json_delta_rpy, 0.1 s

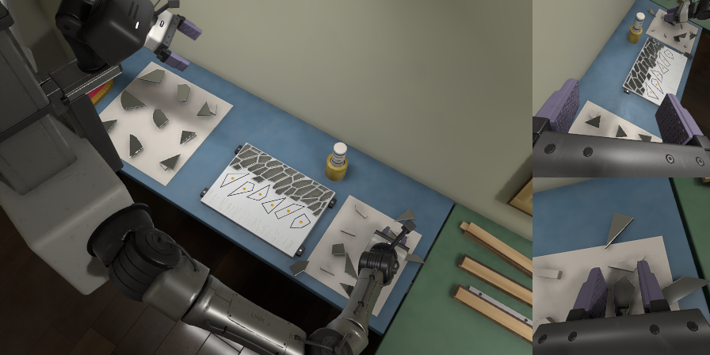R 593 -429 27, 77 23 -60, 28 -96 0, 39. L 440 204 341, 49 -66 -57, -81 -59 0, 94. Base. Camera 11 -609 1323, 30 37 -88, 76 -65 -1

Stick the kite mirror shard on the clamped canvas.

{"right": {"position": {"x": -0.1, "y": -0.2, "z": -0.8}}}
